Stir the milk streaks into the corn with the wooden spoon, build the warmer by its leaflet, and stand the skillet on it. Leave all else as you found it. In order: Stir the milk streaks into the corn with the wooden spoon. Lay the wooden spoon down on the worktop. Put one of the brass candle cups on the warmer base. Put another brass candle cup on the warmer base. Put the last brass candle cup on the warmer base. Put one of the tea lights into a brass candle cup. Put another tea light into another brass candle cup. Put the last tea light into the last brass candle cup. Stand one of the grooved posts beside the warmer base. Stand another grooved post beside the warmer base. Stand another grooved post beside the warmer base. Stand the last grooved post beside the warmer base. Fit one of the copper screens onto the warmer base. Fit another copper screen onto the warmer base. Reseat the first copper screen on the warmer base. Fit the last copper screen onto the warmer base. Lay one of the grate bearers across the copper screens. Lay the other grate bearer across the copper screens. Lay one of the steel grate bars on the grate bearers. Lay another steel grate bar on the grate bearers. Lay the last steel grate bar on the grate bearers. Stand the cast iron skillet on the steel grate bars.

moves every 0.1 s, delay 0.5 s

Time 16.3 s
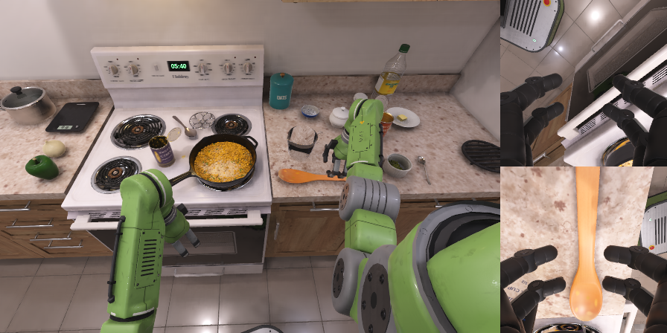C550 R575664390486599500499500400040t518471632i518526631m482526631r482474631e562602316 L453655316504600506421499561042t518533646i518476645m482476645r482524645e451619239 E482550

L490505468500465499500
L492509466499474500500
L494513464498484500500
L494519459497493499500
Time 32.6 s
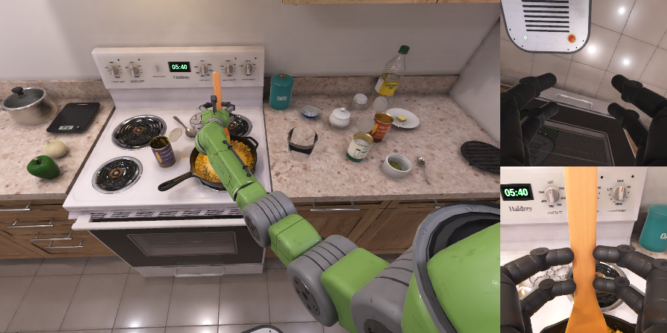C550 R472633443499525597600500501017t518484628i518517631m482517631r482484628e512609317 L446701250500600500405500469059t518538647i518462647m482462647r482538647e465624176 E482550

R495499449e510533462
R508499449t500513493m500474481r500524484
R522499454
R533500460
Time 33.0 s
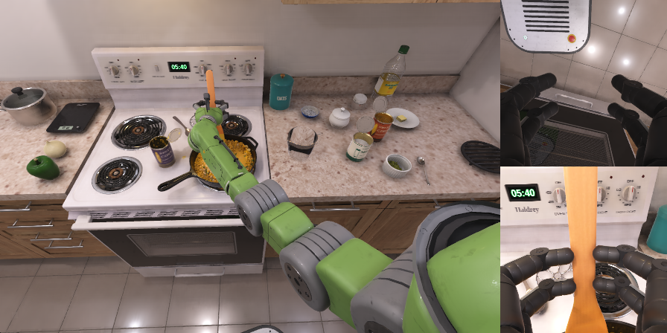C550 R462633437498525597600500502017t518484628i518517631m482517631r482484628e507611312 L446701250500600500405500469059t518538647i518462647m482462647r482538647e465624176 E482550

R542500473
R548500488
R548499507
R543500523t500513493i500475481m500474480r500524484
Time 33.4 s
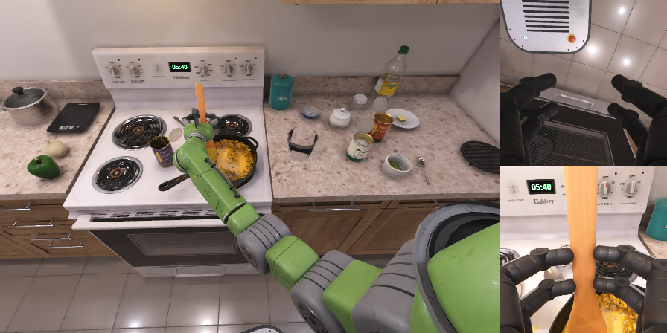C550 R461633416498525597600500503017t518484628i518517631m482517631r482484628e515624295 L446701250500600500405500469059t518538647i518462647m482462647r482538647e465624177 E482550

R533499538
R522500542
R511499528
hold
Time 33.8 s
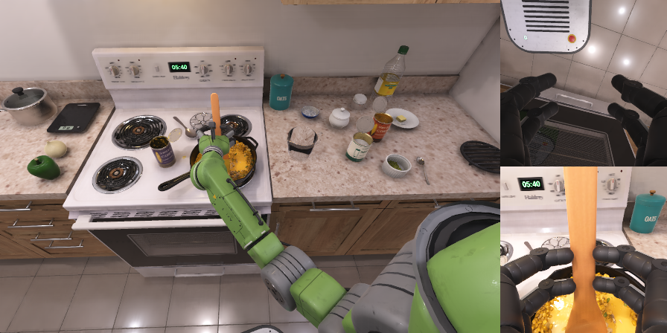C550 R479633407498525597600500502017t518484628i518517631m482517631r482484628e527630286 L446701250500600500405500469059t518538647i518462647m482462647r482538647e465624177 E482550

R501498499
Rt500513494i500475480r500524485
hold
hold
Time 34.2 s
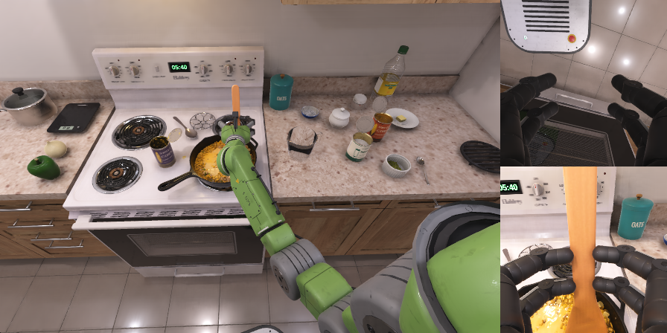C550 R491633423498525597600500502017t518483628i518517631m482517631r482484628e527627294 L446701250500600500405500469059t518538647i518462647m482462647r482538647e465624177 E482550

hold
R499500500
hold
hold
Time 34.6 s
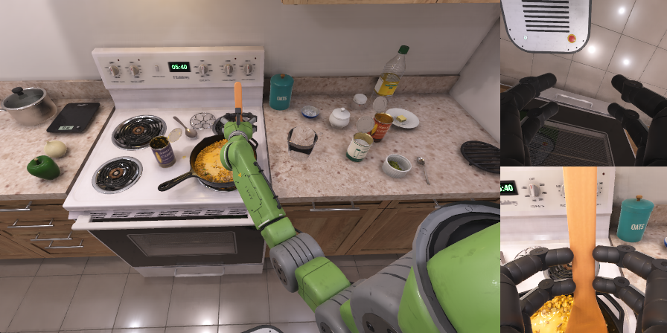C550 R491633423498525597600500502017t518483628i518516631m482517630r482484628e527627295 L446701250500600500405500469059t518538647i518462647m482462647r482538647e465624177 E482550

hold
hold
R498499521
R494499543
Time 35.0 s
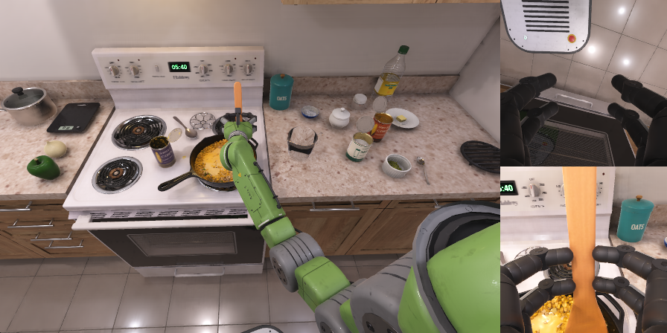C550 R491633424498525597600500502017t518483628i518516631m482517630r482483628e527627295 L446701250500600500405500469059t518538647i518462647m482462647r482538647e465624177 E482550

R484498549
R474500543 L500500501
R467498529t500513494i500475479m500474479r500524486
R469498511
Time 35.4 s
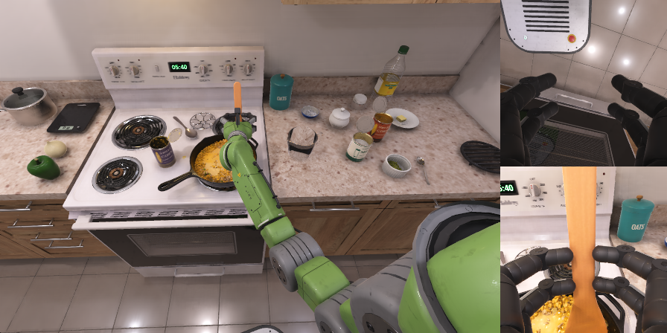C550 R491633425498525597600500502017t518483628i518516631m482517630r482483628e526626298 L446701250500600500405500469059t518538647i518462647m482462647r482538647e465624177 E482550

R487498486
R508498465
R514499451
R510498447 L502499499500500500500
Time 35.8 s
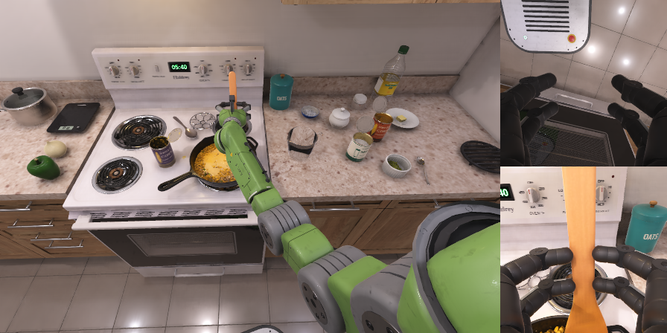C550 R483633444499525597600499501017t518483629i518516631m482517630r482483628e517613315 L446701250500600500405500469059t518538647i518462647m482462647r482538647e465624176 E482550

R503499445
R496500447
R490500454
R490499464
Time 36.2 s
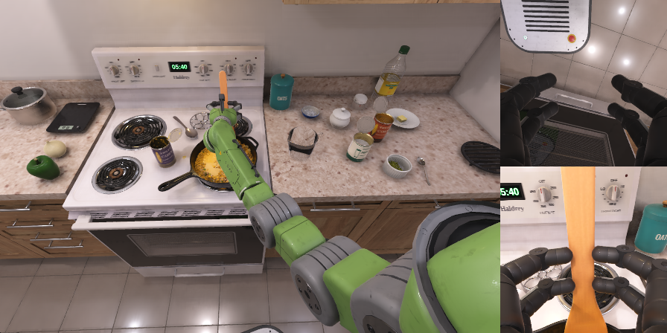C550 R480633436498525597600500502018t518482629i518516630m482516630r482483629e520620305 L446701250500600500405500469059t518538647i518462647m482462647r482538647e466624176 E482550

R509499486
R531499507
R538499526
R532499538
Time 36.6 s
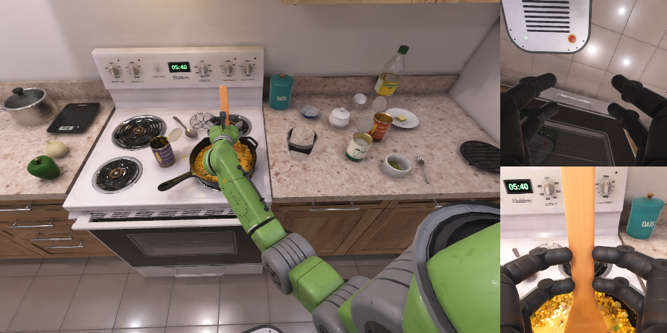C550 R479633414498525597600500502018t518482629i518516630m482516630r482483629e524629289 L446701251500600500405500469059t518538647i518462647m482462647r482538647e465624177 E482550

R520499546
R507499550
R493498550
R481499546
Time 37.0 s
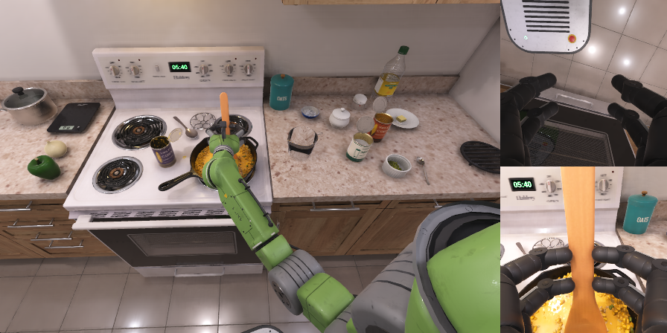C550 R486633411498525597600500502018t518482629i518516630m482516630r482483629e529630287 L446701251500600500405500469059t518538647i518462647m482462647r482538647e465624178 E482550

R469498537
R459498526
R453498509
R451498492
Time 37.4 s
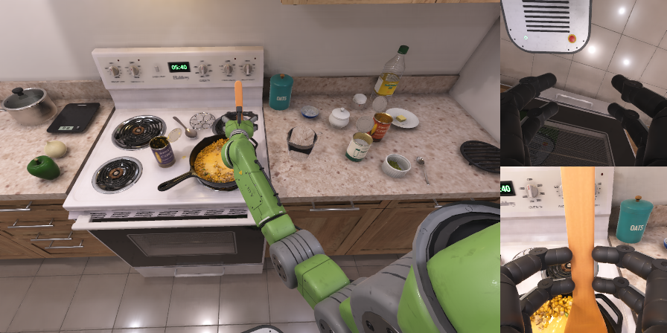C550 R492633431499525597600500502018t518482629i518516630m482516630r482483629e524623303 L446701250500600500405500469059t518538647i518462647m482462647r482538647e465624177 E482550

R458499474
R467499461
R481500452
R493498449e508531463
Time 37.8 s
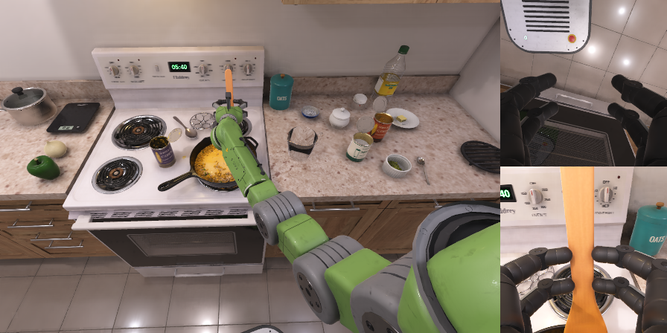C550 R478633446499525597600499501018t518482630i518516630m482516629r482482629e513610317 L446701250500600500405500469059t518538647i518462647m482462647r482538647e465624177 E482550

R506499448e516533461
R517499451
R529499460
R536500471
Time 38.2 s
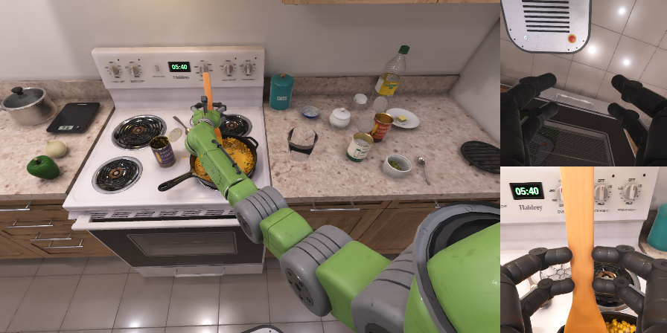C550 R462633433498525597600500502018t518482630i518516630m482516629r482482630e509615308 L446701250500600500405500469059t518538647i518462647m482462647r482538647e465624177 E482550

R525499490
R509499510
R497499532
R492500547
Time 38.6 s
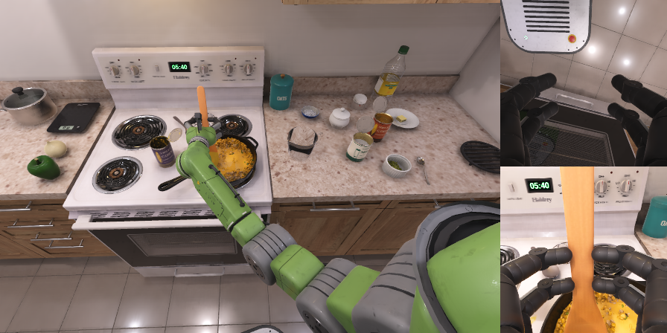C550 R465633412498525597600500503018t518482630i518516630m482516629r482482630e518628292 L446701250500600500405500469059t518538647i518462647m482462647r482538647e465624177 E482550

R494499554
R500499554
R507498552
R510497547
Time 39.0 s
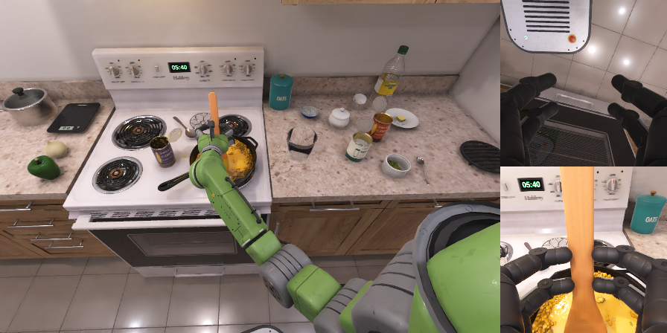C550 R472633412498525597600500502018t518482630i518516630m482516629r482482630e519628293 L445701251500600500405500469059t518538647i518462647m482462647r482538647e464624178 E482550

R503498529
R493498512
R492500501m500475481
hold
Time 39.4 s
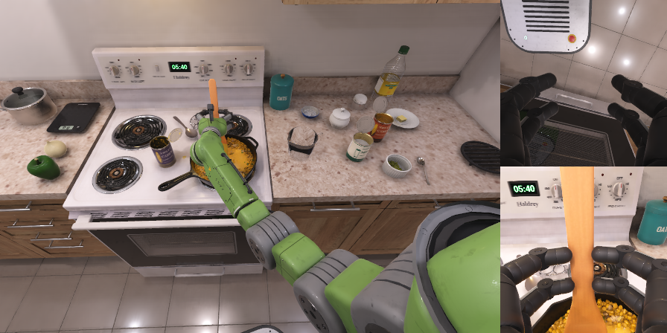C550 R471633434499525597600499501018t518482630i518516630m482516629r482482630e513616311 L446701250500600500405500469059t518538647i518462647m482462647r482538647e465624177 E482550

hold
hold
hold
hold
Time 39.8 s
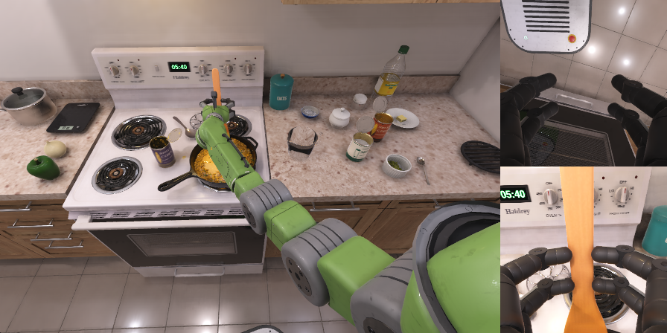C550 R470633445498525597600500502018t518482630i518515630m482516629r482482630e510608318 L446701250500600500405500469059t518538647i518462647m482462647r482538647e465624177 E482550

hold
R502498499
hold
hold
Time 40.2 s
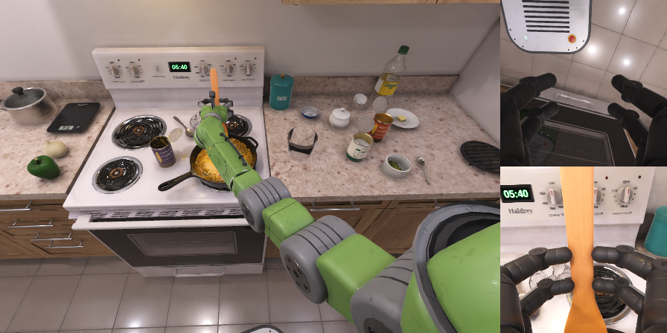C550 R470633445498525597600500502018t518482630i518515630m482516629r482482630e510608319 L446701250500600500405500469059t518538647i518462647m482462647r482538647e465624177 E482550

hold
hold
hold
hold
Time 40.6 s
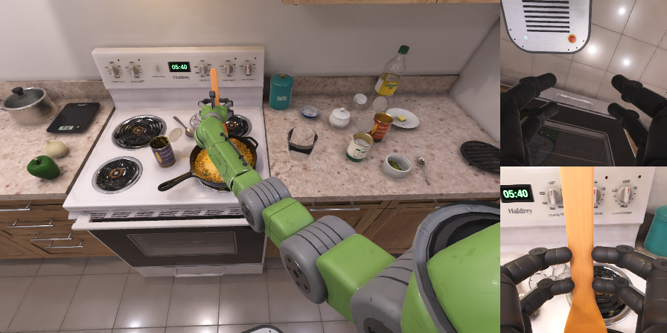C550 R470633445498525597600500502018t518482630i518515630m482516629r482482630e510608319 L446701250500600500405500469059t518538647i518462647m482462647r482538647e465624177 E482550

hold
hold
hold
hold
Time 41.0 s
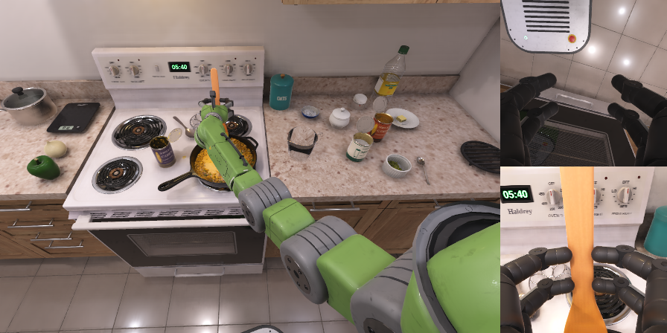C550 R470633445498525597600500502018t518482630i518515630m482516629r482482630e510608319 L446701250500600500405500469059t518538647i518462647m482462647r482538647e465624177 E482550

hold
hold
R484498486500500501500
R468498471
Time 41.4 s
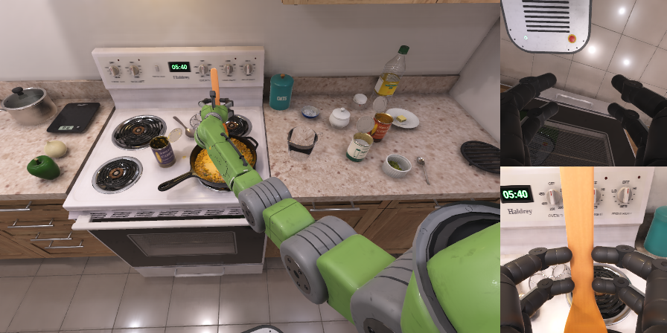C550 R470633445498525597600500502018t518482630i518515630m482516629r482482630e510608319 L446701250500600500405500469059t518538647i518462647m482462647r482538647e465624177 E482550

R470499457
R482498450
R497499447
R511498448
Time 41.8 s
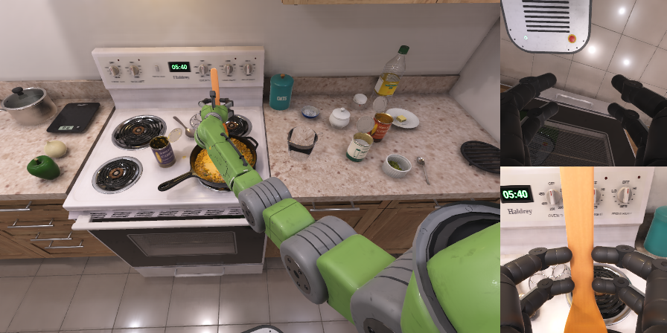C550 R470633445498525597600500502018t518482630i518515629m482516629r482482630e509609317 L446701250500600500405500469059t518538647i518462647m482462647r482538647e465624177 E482550

R525499455
R536500463
R544500478t500515492i500476481m500476482r500526484
R549500493e528515482
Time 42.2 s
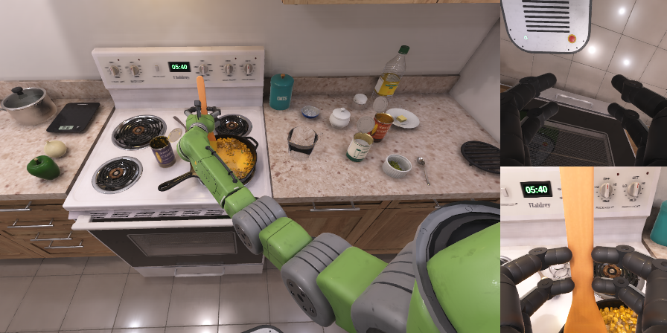C550 R459633426498526597600500502018t518482630i518515629m482516629r482482630e510619303 L446701250500600500405500469059t518538647i518462647m482462647r482538647e466624177 E482550

R547500512e520508496
R541500528e511500510
R530499541e502492524
R518500548e496487534
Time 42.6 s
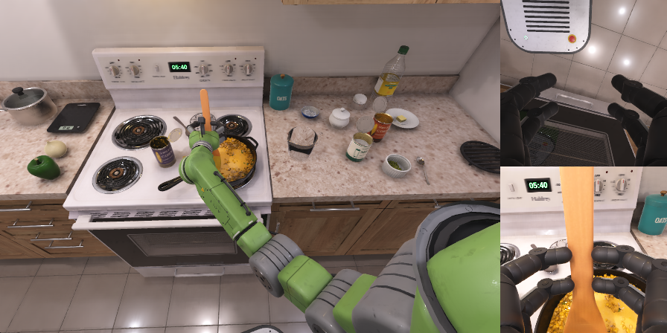C550 R470633408497526597600501503018t518482630i518515629m482516629r482482630e522629288 L446701251500600500405500469059t518538647i518462647m482462647r482538647e465624177 E482550

R504499551e489481541
R492499551e485476545 Le500500500
R479498546
R470498537
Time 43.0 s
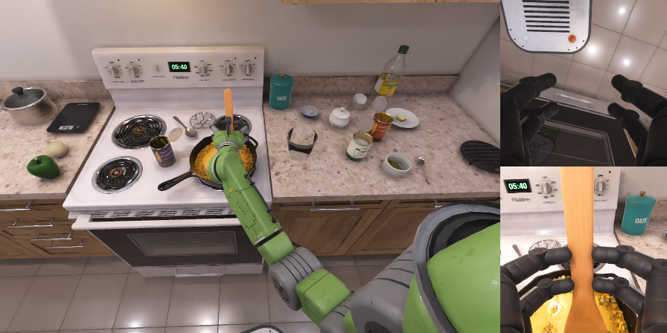C550 R488632416498525597600501502018t518482630i518515629m482516629r482482630e527630292 L446701251500600500405500469059t518538647i518462647m482462647r482538647e465624177 E482550

R470498520
R479498501
R494499477
R508499457
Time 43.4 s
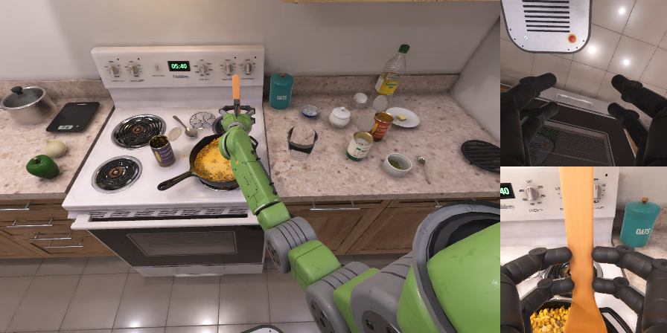C550 R488632438498525597600500502018t518482630i518515629m482516629r482482630e521619310 L446700250500600500405500469059t518538647i518462647m482462647r482538647e465624177 E482550

R510499446
R505498444
R499499445
R494500448t500515491i500476482m500476483r500526483
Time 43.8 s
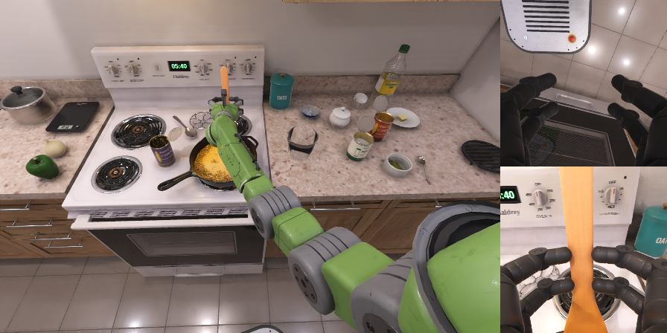C550 R478632444498525597600500502018t518482630i518515629m482516629r482482630e517615313 L446700250500600500405500469059t518538647i518462647m482462647r482538647e465624176 E482550

R494500461
R500499478
R517499500
R534500519
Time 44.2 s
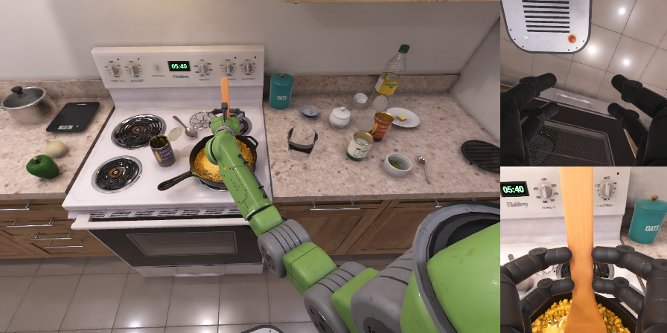C550 R480632422497525597600501502018t518482630i518515629m482516629r482482630e523627294 L446700250500600500405500469059t518538647i518462647m482462647r482538647e465624177 E482550

R535500535
R525499545
R511499550
R497499551
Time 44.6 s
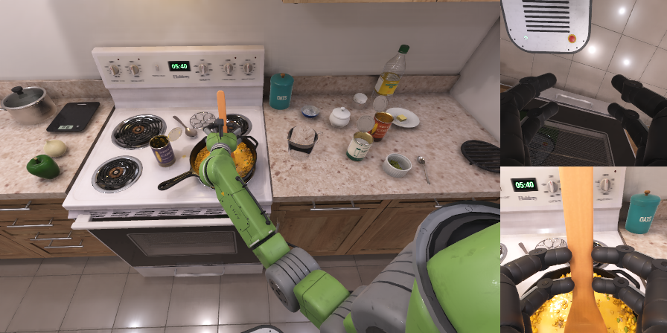C550 R480632408498525597600501502018t518482630i518515629m482516629r482482630e527631287 L446700251500600500405500469059t518538647i518462647m482462647r482538647e465624177 E482550

R483499547
R471498540
R460498528
R452497514
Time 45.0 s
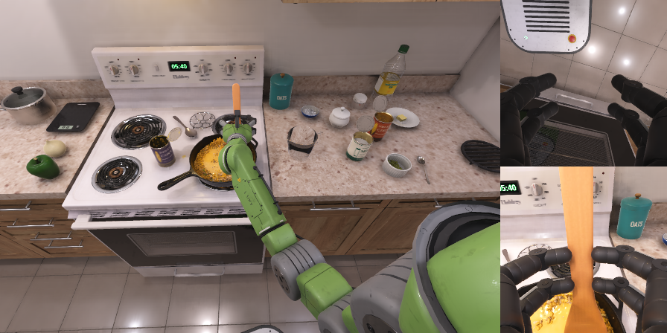C550 R492632424498525597600501502018t518482630i518515629m482516629r482482630e526626298 L445700251500600500405500469059t518538647i518462647m482462647r482538647e465624177 E482550

R451498494
R455498477
R466499462t501516490m499476484r499526482
R478498453
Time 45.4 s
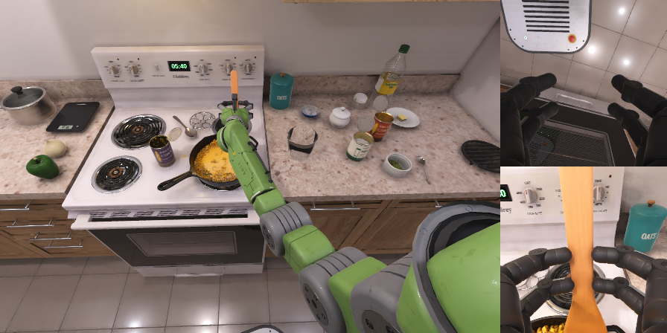C550 R484632444499525597600500501018t518482630i518515629m482516629r482482630e517614315 L446700250500600500405500469059t518538647i518462647m482462647r482538647e465624177 E482550

R491499448
R503499447
R517499451
R527499457
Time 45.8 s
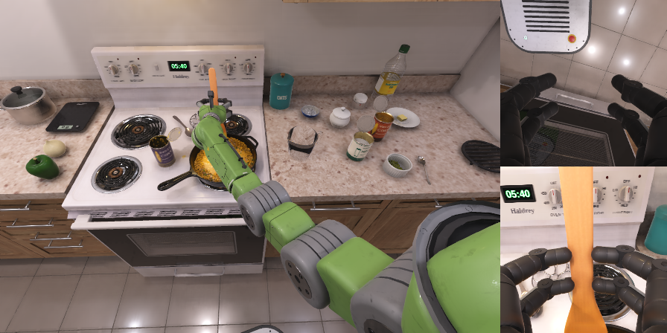C550 R465632440498525597600500502018t518482630i518515629m482516629r482482630e509612313 L446700250500600500405500469059t518538647i518462647m482462647r482538647e465624176 E482550

R534499470e527523471 Le500499500
R535499482
R523500492
hold
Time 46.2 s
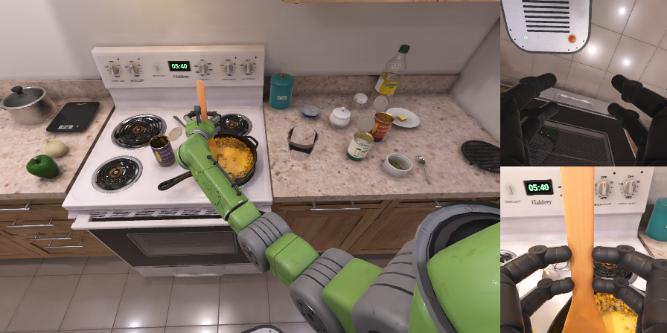C550 R462632418497526597600501502018t519482630i518516629m482516629r482482630e515624296 L446700250500600500405500469059t518538647i518462647m482462647r482538647e465624177 E482550

hold
hold
R501499499
hold
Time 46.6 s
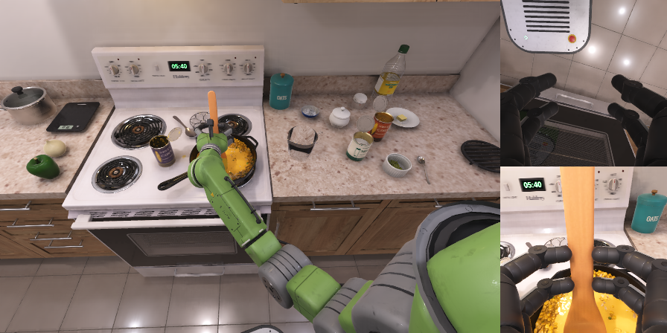C550 R475632407497525597600501502018t519482630i518516629m482516629r482482630e524631287 L446700251500600500405500469059t518538647i518462647m482462647r482538647e465623177 E482550

hold
R493499517
R485499535
R486499547
